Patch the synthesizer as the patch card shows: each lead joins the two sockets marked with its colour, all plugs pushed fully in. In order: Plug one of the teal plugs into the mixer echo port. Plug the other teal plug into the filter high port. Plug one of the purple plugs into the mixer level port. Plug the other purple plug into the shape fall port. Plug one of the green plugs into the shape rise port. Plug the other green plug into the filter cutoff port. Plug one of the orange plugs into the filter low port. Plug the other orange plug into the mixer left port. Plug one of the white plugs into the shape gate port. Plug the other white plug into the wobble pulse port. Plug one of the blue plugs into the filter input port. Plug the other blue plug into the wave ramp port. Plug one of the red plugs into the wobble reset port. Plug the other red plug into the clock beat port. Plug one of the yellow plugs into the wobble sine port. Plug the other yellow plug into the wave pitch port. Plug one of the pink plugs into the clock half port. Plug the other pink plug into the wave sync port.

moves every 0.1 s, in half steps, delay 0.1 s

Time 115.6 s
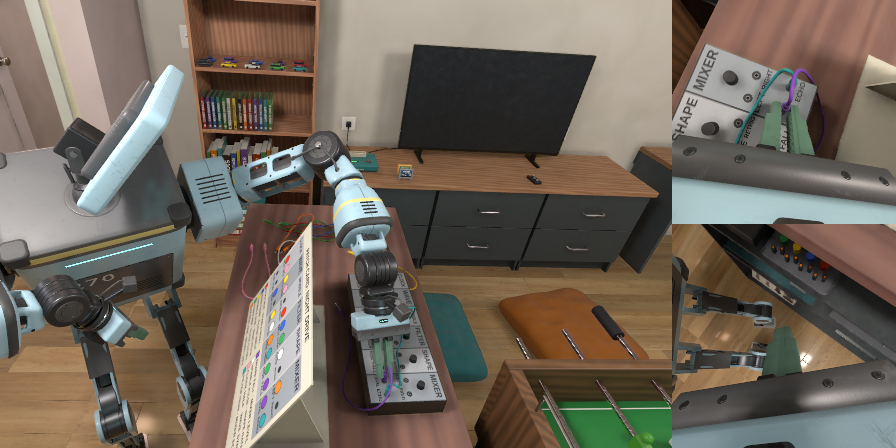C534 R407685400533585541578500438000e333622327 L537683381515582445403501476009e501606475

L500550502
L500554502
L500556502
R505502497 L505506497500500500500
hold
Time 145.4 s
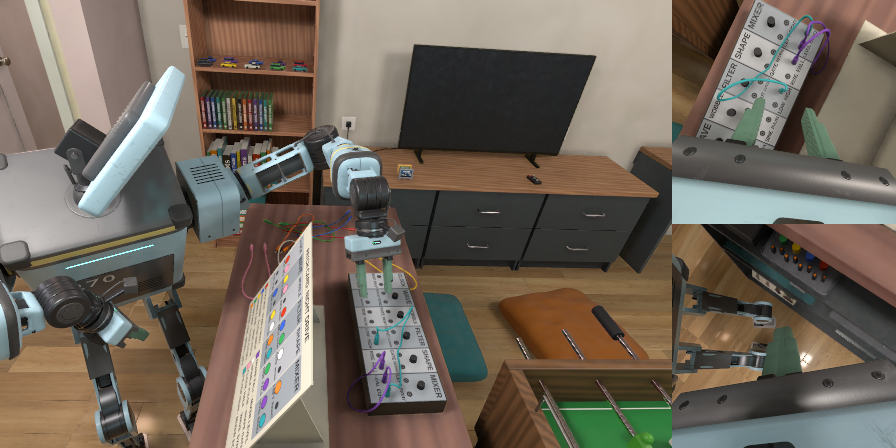C534 R408685400533585541578500438000e333622327 L531656416514590460405500468046e497614509

L474480625539480517500e480498536
L467482628539478519500
L464486627539478519500
L458490624538480521500
L455496619536482520500e460474540
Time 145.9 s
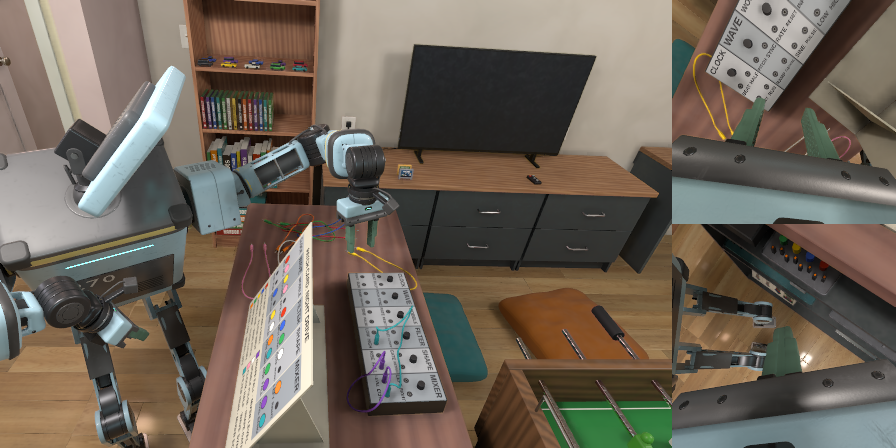C534 R407685400533585541578500438000e333622327 L521651453501600498414500449046e492618522

L449502618536482522500e429422544
L441504620536480524500e408396535
L435510617533480526500e400392517
L434516610529480525500e413420511
L430522603527480525500e434460518
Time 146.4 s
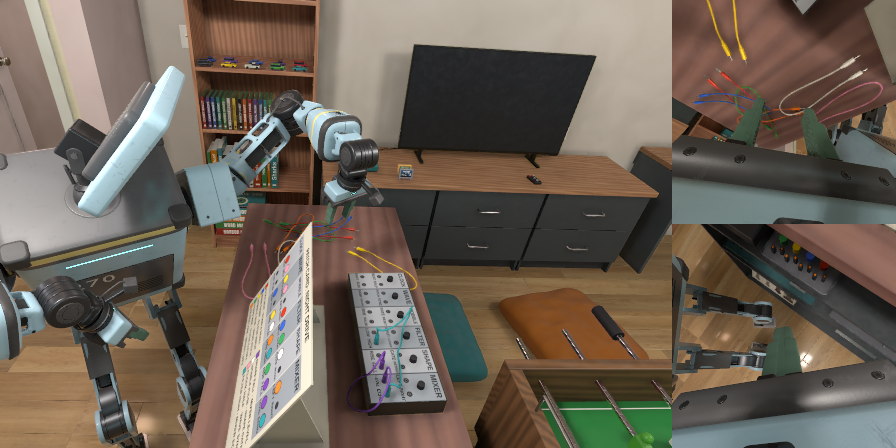C534 R407685400533585541578500438000e333622327 L507653482480595525423500436046e473599529

L427530598525482524500e448482521
L424536592525484524500
L419540587523486524500
L419546580521486523500
L419548578520486523500
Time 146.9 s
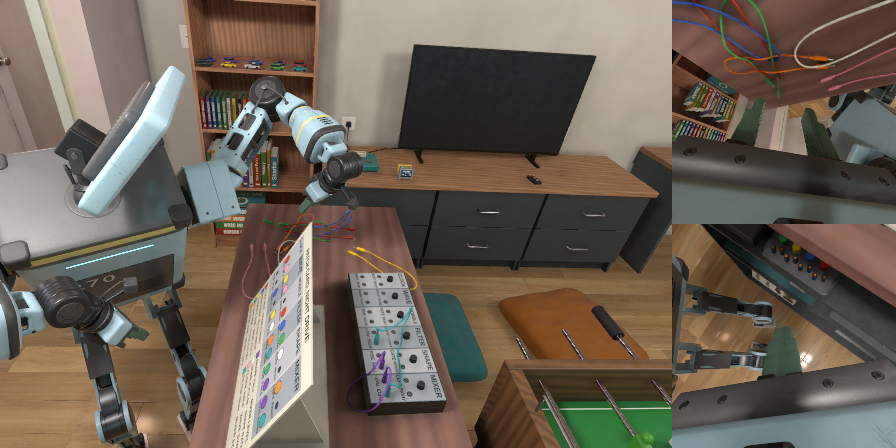C534 R407685400533585541578500438000e333622327 L486662508455580540434500424046e458592535

L419548578519486525500
L420548576517486524500
L422550575517486524500e492506510
L424552573517488524500
L438560560512490519500
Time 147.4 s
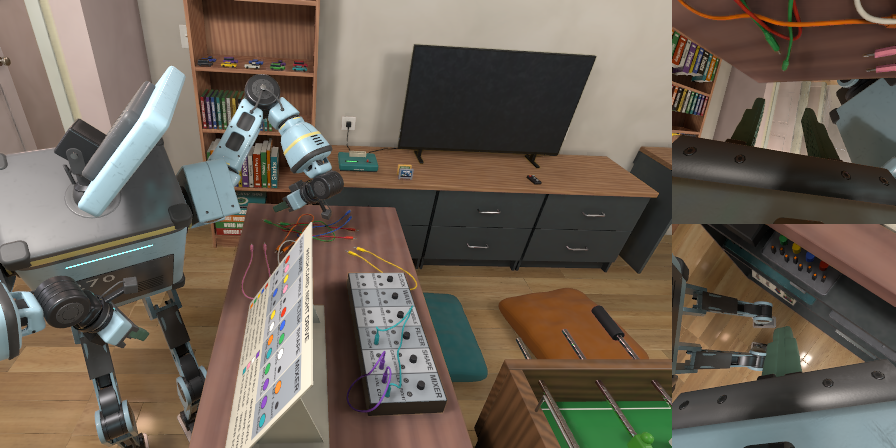C534 R407685400533585541578500438000e333622327 L463676529432560543446500416046e451592537

L456568543509494514500
L476564525507498508500
L494552509e533534507
L502530502500500500500
L500512500
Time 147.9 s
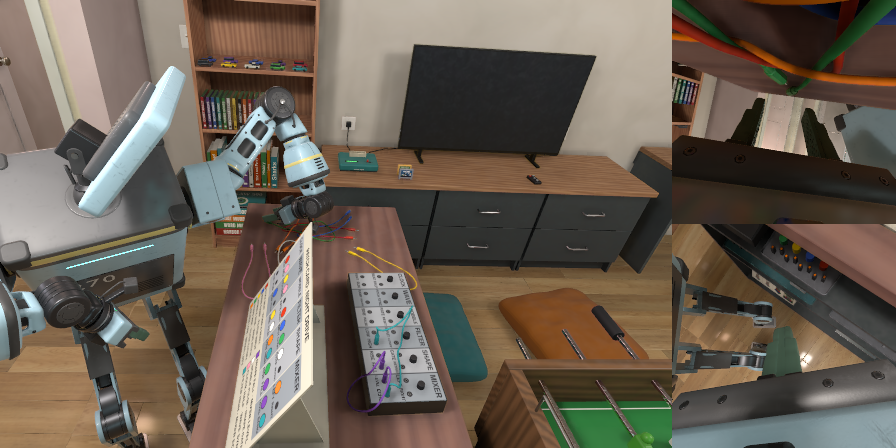C534 R408685400533585541578500438000e333622327 L454691537425550543450500413046e460599539

hold
hold
L502500500500500500472
L498502500500504500500
L494504499500506500500
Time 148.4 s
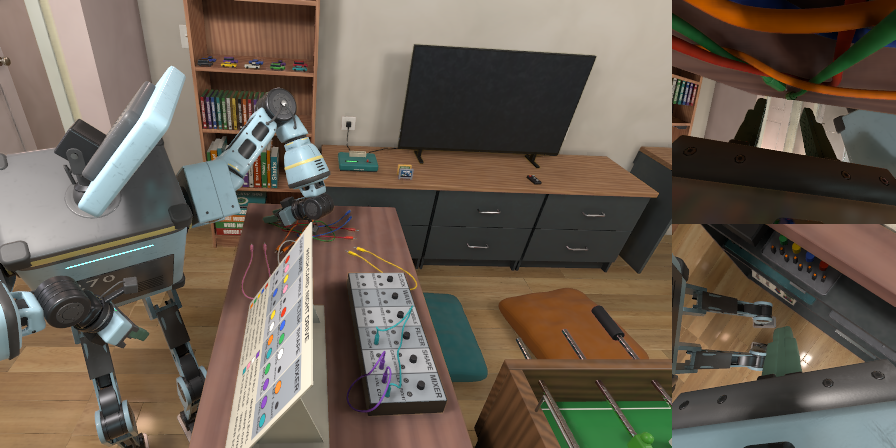C534 R407685400533585541578500438000e333622327 L454692538425550543450500413034e461600539

L494504499500508500500
L494504499500508500500
L494506499500506500500
L496508499500504500500
L498510500
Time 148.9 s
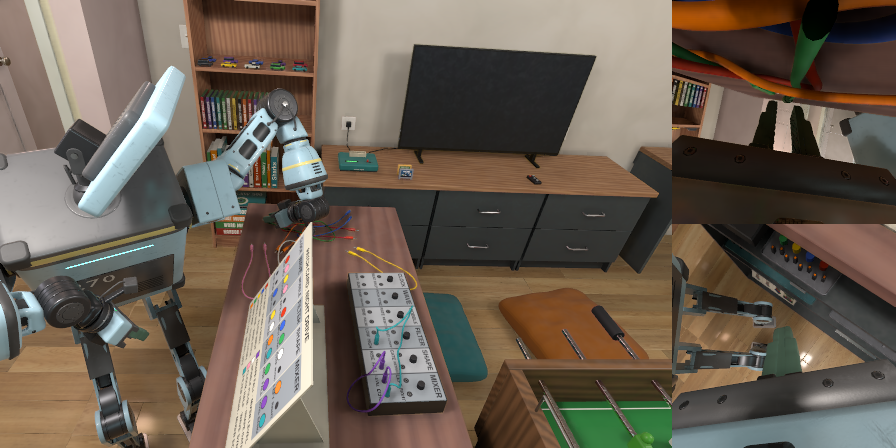C534 R407685400533585541578500438000e333622327 L453693537428550548445500417018e461600539

L500510500
L500510500
L500510500
L500510500
L500510500
